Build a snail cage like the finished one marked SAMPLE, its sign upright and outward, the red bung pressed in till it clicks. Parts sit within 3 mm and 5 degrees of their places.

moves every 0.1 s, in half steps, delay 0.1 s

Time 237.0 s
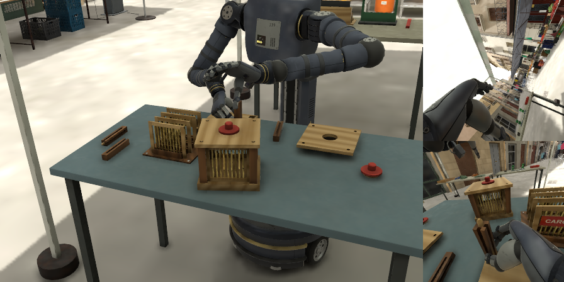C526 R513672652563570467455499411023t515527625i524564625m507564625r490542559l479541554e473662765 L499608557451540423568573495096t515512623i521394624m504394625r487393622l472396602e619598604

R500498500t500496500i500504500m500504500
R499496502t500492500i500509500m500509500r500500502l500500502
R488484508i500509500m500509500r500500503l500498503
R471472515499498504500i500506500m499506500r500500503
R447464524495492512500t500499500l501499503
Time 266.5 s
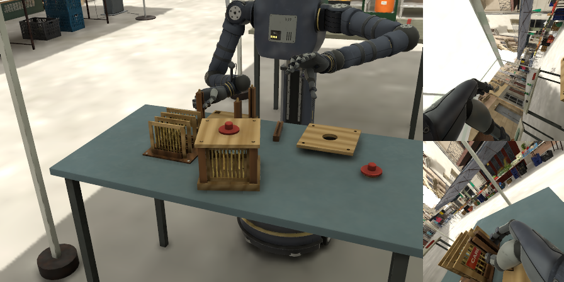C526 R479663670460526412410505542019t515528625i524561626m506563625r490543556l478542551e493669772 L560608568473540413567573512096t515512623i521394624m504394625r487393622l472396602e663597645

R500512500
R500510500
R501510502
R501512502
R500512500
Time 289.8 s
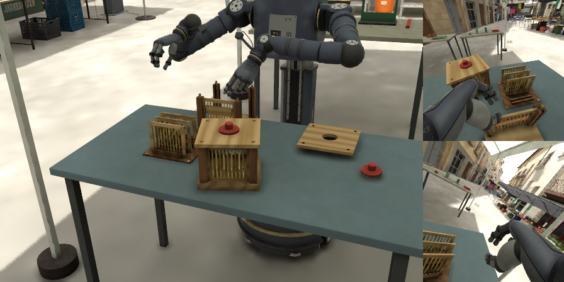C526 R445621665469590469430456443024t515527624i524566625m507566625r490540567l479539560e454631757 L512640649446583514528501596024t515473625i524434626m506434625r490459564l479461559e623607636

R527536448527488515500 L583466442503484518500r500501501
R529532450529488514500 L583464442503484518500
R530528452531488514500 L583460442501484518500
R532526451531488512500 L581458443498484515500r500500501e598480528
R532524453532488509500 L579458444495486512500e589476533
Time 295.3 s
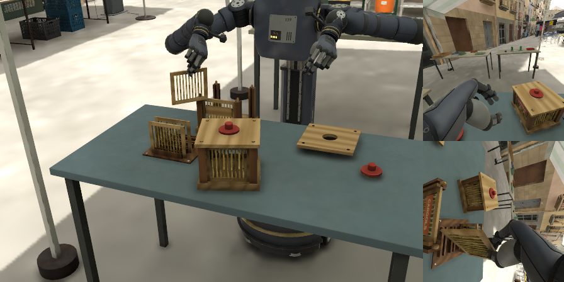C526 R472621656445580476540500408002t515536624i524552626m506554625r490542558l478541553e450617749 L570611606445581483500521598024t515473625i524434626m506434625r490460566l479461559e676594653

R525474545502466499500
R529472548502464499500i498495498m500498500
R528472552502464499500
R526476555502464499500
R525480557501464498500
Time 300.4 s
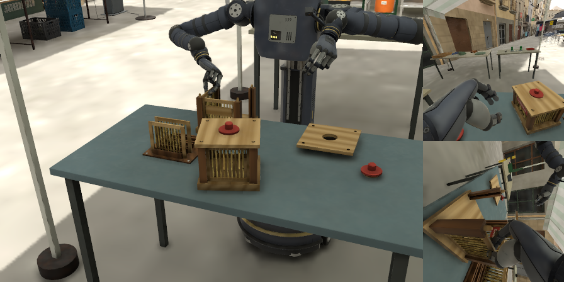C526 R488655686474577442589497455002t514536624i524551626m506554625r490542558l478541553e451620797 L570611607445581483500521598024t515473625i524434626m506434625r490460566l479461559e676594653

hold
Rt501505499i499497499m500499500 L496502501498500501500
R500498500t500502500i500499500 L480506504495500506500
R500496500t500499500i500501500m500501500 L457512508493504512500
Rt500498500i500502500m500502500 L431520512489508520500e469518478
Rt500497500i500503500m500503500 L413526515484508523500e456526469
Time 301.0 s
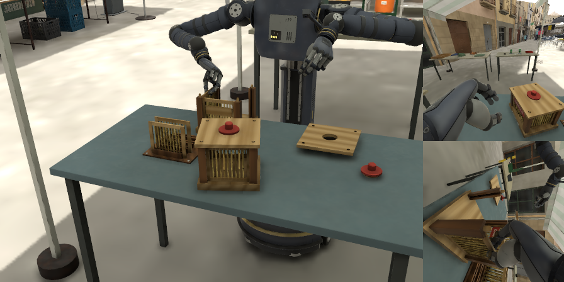C526 R488654687473577443589497455004t514534624i524552626m506555625r490542558l478541553e451620797 L563612608439577481501525597024t515473625i524434626m506434625r490460566l479461559e671597650

Rt500496500i500504500m500504500 L404528515486510525500
R500496500t501492500i500515500m500510500r500499503l500500502 L403530516490512524500
R501480504t501495500i500512500r500499504l500500503 L404530515491514519500
R500464506500498500500t501498500r500500504l500499503 L404530515494516516500
R483444499499494502500r500501503l500500503 L404528515501518512500e429530479
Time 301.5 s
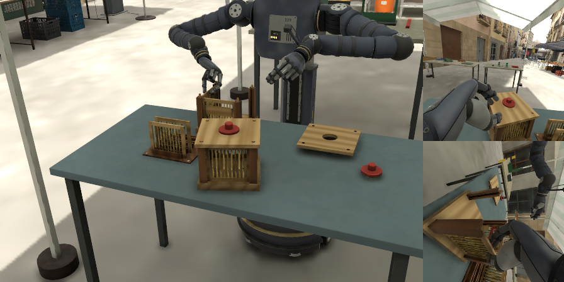C526 R488651687474577442589497455023t515527624i524566626m507565625r490541562l478541555e450618797 L536620612423561481506536593024t515473625i524434626m506434625r490460566l479461559e653609642

R464432485498490507500m500501500r500500502l500500502 L404530515504522507500
R448434473495490510500r500500502l500500502 L404530513508524500500
R440440465492490509500 L404532513513524494500
R441436467492496509500r500499502 L402526514513522488500e416482483
R444432473492500507500 L400524514512518484500e404464484
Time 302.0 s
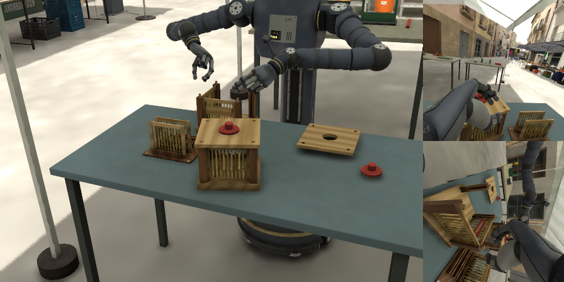C526 R476634681474573437593501463024t515527624i524566626m507566625r490541565l478540558e448615792 L509629617420560503525528593024t515473625i524434626m506434625r490460566l479461559e631611637

R445428474496504501500l501499501 L400518514509514481500e391456490
R445428474503508495500 L400516514507510475500e387454499
R451438475506508492500 L398514515506504469500e372450512
R458448479507508490500 L396516516505502467500e364450527
R468462484507506490500 L396518516503500466500
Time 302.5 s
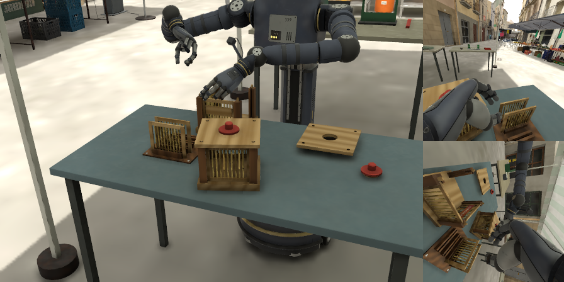C526 R461615673472574439591499458024t515527624i524566626m507566625r490540566l479539559e446614779 L481635621437576517539513591024t515473625i524434626m506434625r490460566l479461559e598598638

R478472490506504492500 L401518516501498466500
R488486495 L415526516502500472500
R498496499 L435532513502500479500
L460534507
L482530503499498496500
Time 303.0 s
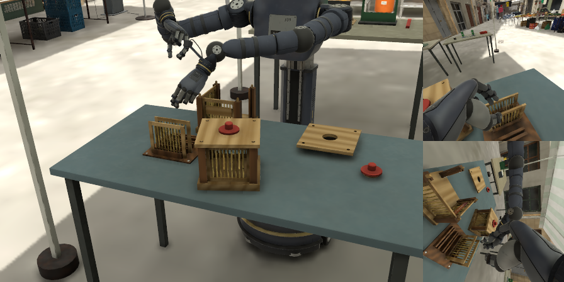C526 R457611672475577442590496456024t515527624i524566626m507566625r490540566l479539559e445613775 L458643625458589519542500591024t515473625i524434626m506434625r490460566l479461559e568598656

L496520499
hold
hold
hold
L499510502
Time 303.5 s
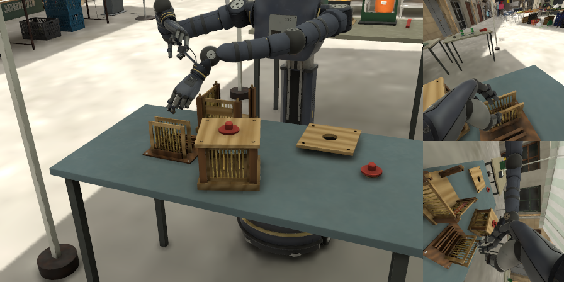C526 R457611672474577442590497456024t515527624i524566626m507566625r490540566l479539559e445613775 L457646626458589518541500591024t515473625i524434626m506434625r490460566l479461559e566599657

L497520503
L493534506
L492542507499500498500t500495500i500505500m500504500
L491540505i500506500m500505500
L492532502t500495500i500506500m500505500
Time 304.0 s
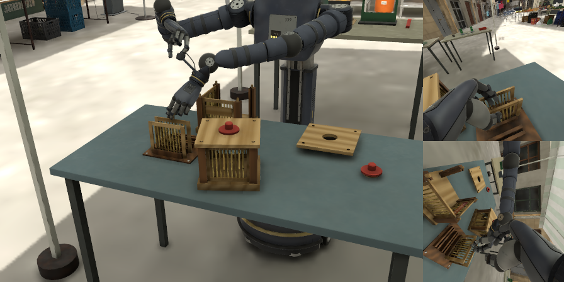C526 R457611672474577442590497456024t515527624i524566626m507566625r490540566l479539559e445613775 L455655627459589518541500591017t515469625i524437626m506437625r490460566l479461559e563604661

L496522499t500495500i500506500m500505500
L495514497t500495500i500506500m500505500
L497508497t500495500i500507500m500505500
L500502500t500495500i500507500m500505500
Lt500499500i499502499m500505500
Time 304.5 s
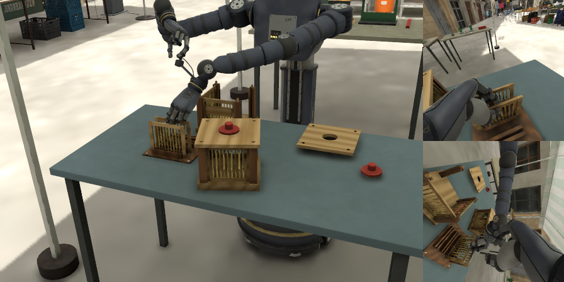C526 R457611672474577442590497456024t515527624i524566626m507566625r490540566l479539559e445613775 L454659627459589518541500591004t515464625i525446627m506445626r490460566l479461559e561606664

Lt500497499i499504499m500501500
Lt500492497i499505498m500501498r500500499l500500499
Lt501490497i499506498m500502498r500500497l500500497
hold
Lr500500497l501499497
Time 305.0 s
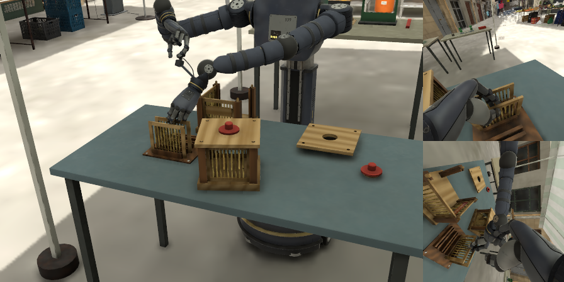C526 R457611672474577442590497456024t515527624i524566626m507566625r490540566l479539559e445613775 L454659626459589518541500591002t515463625i525447626m506446625r490460564l478461557e561606664

Lr500500497
Ll500499498
L500496500r500500497l500500498
L500476500
L500450500500502500500e504468486
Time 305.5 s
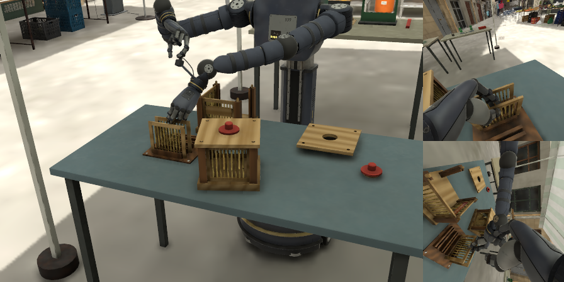C526 R457611672474577442590497456024t515527624i524566626m507566625r490540566l479539559e445613775 L454657626459589518541500591002t515463625i525447626m506446625r491460560l479460554e561605664

L505422503500506500500r499499499l500499499
L514406504501510502500
R502498499 L524412510503520503500
L533426513501532504500
L537446514501536504500
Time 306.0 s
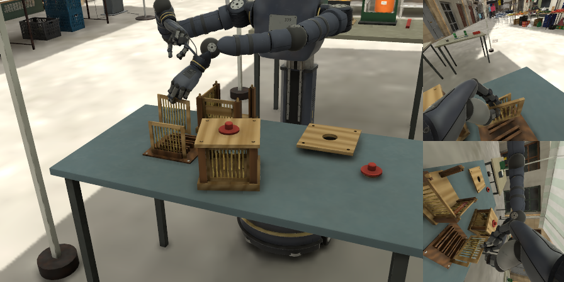C526 R457610672474577442590496456024t515527624i524566626m507566625r490540566l479539559e445613774 L459635629461589525555501584002t515463625i525447626m506445625r490459559l478459553e571595653

L538464516501538504500e549492461
L537476519501538504500
L537478519501536504500
L537482519501536504500
L539484520501538504500
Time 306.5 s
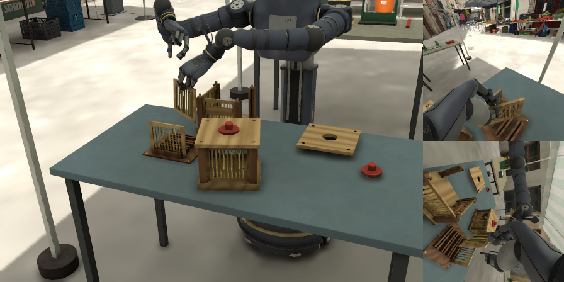C526 R457610672474577442590496456024t515527624i524566626m507566625r490540566l479539559e445613774 L469627634468587537580503560002t515463625i525447626m506445625r490459559l478459553e583595645

L542484521501538504500
L544482523501536504500
L550480527501536502500
L553478531498536501500
L561476537498536501500
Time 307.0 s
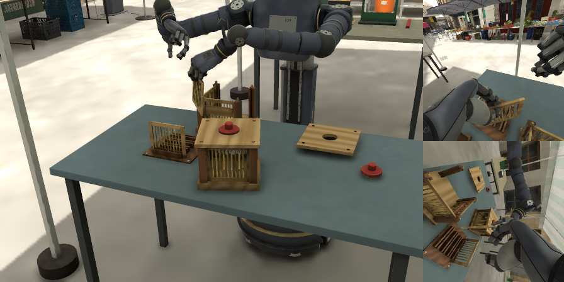C526 R457611671474577442590496456024t515527624i524566626m507566625r490540566l479539559e445613774 L482622642481587546596506529002t515463625i525447626m506445625r490459559l478459553e592599641

L567474543499538498500e540496486
L572472546499538496500
L572472548497536497500
L573476550497536497500
L571478550496536495500
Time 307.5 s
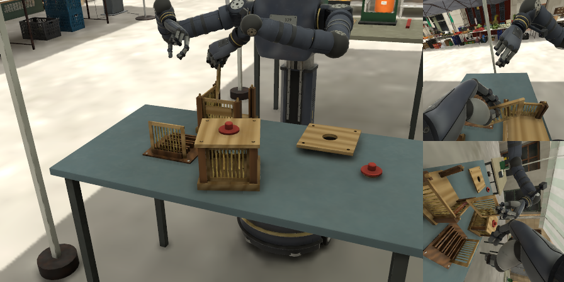C526 R457611672474577442590496456024t515527624i524566626m507566625r490540566l479539559e445613774 L503615655499588547600505494002t515463625i525447626m506445625r490459559l478459553e602599637

L569482551496536495500
L567484551496536495500e519490494
L561494545496532495500
L550504537496526495500
L532518524499518496500
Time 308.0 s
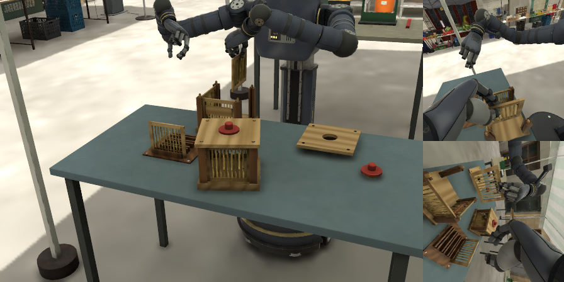C526 R457610672474577442590497456024t515527624i524566626m507566625r490540566l479539559e445613774 L520612667516590541593500464002t515463625i525447626m506445625r490459559l478459553e608598636

L516526512501510498500
L506520505i499504499r500499499
L500510500
L500506500
hold
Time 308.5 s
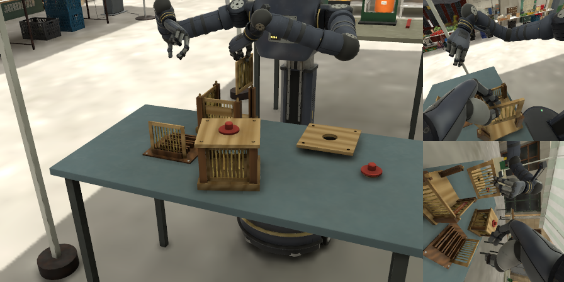C526 R457611672474577442590497456024t515527624i524566626m507566625r490540566l479539559e445613774 L523617669519589541591499460002t515463625i525447626m506445625r490458558l478459553e609601636

hold
hold
L500496500500494500500
L502494499502488499500
L502494499502488499500
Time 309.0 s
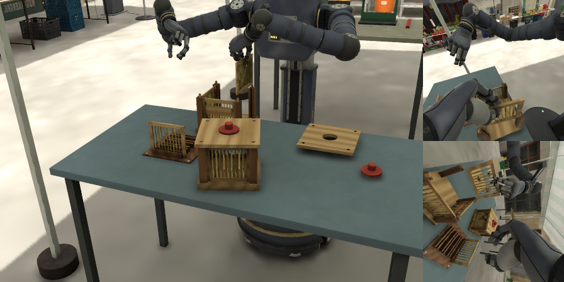C526 R457611672474577442590497456024t515527624i524566626m507566625r490540566l479539559e445613774 L523616669517589542593499464002t515463625i525447626m506445625r490458558l478459553e611601636

L502496499502490499500
L499500498500494500500
L499504498
L500504500
hold
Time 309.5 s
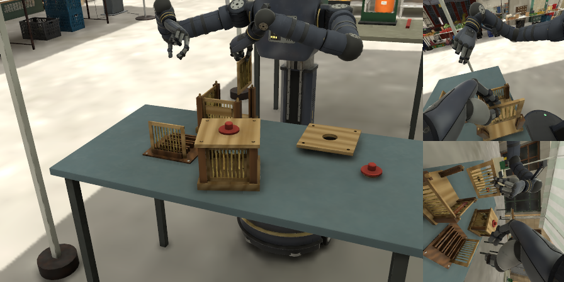C526 R457611672474577442590497456024t515527624i524566626m507566625r490540566l479539559e445613774 L523616669515589543595499468002t515463625i525447626m506445625r490458558l478459553e612601636

hold
L502508501
L502516501502500499500
L502518501
L500516500
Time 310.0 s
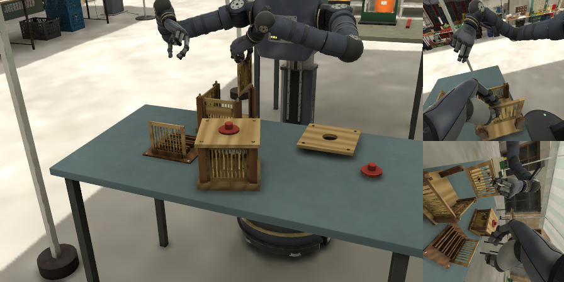C526 R457611672474577442590497456024t515527624i524566626m507566625r490540566l479539559e445613774 L523619669515589544595499468002t515463625i525447626m506445625r490458558l478459553e613603636

L500516500t503492497m499504498
L500516500
L500514500
L500512500
hold
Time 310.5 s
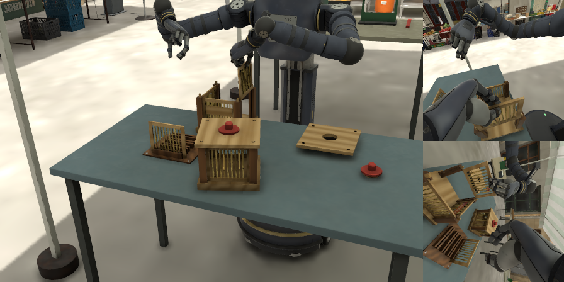C526 R457610672474577442590497456024t515527624i524566626m507566625r490540566l479539559e445613774 L523623669515589544595499468002t517462624i525446627m506445625r490458558l478459553e613605636

Lt499493499i498506498
hold
hold
L502492499
L502482499t500492497i499505498m500502499
L501486502
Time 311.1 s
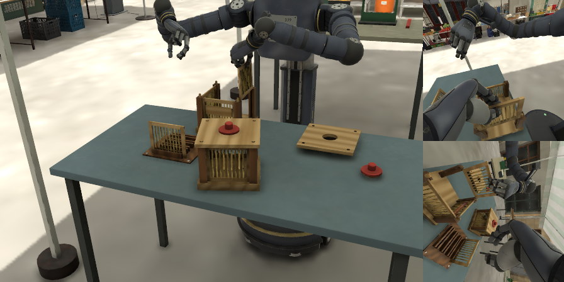C526 R457611672474577442590497456024t515527624i524566626m507566625r490540566l479539559e445613774 L523622669515588544595499468002t516463625i524447626m505446625r490458558l478459553e613604636

L501494502
hold
hold
L500504500496498501500e506492498
L498508501494496502500
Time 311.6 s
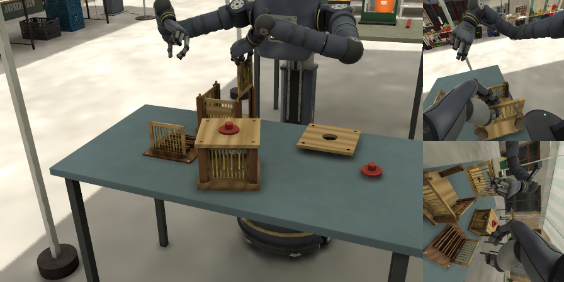C526 R457610672474577442590497456024t515527624i524566626m507566625r490540566l479539559e445613774 L523621669515589544595499469002t516463625i525447626m506445625r490458558l478459553e613603636

L500510500
L500512500
L500512500
L500510500
L502506499
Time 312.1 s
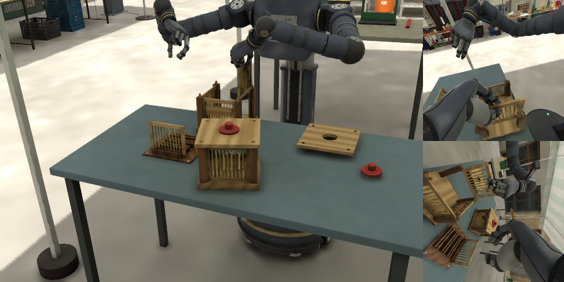C526 R457611671474577442590497456024t515527624i524566626m507566625r490540566l479539559e445613774 L523624669514590542595499470002t516463625i525447626m506445625r490458558l478459553e614604636

hold
hold
hold
L500512500
L500526500499500502500t499492498
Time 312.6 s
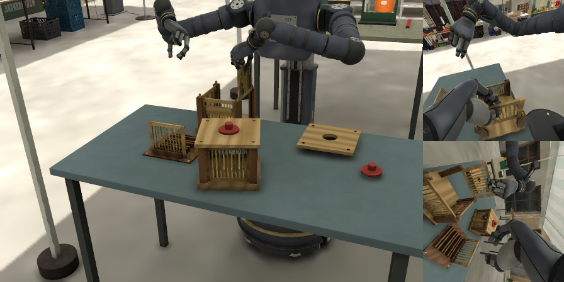C526 R457611672474577442590497456024t515527624i524566626m507566625r490540566l479539559e445613774 L523625669514590542595499470002t516463625i525447626m506445625r490458558l478459553e614605636

L500540500
L500548500
L501554502
L500554500
L500554500
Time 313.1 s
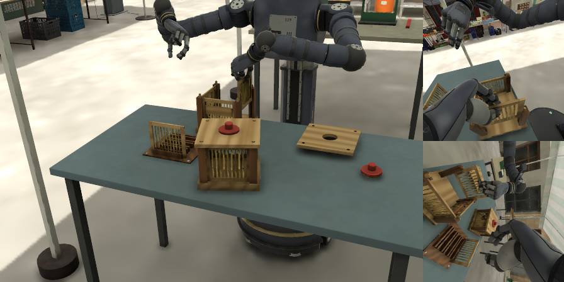C526 R457611672474577442590497456024t515527624i524566626m507566625r490540566l479539559e445613774 L523638669513590541595500470002t515463625i525447626m506445625r490458558l478459553e616613637

L500554500e506518505
L500550500
L500548500
L500540500
L500532500
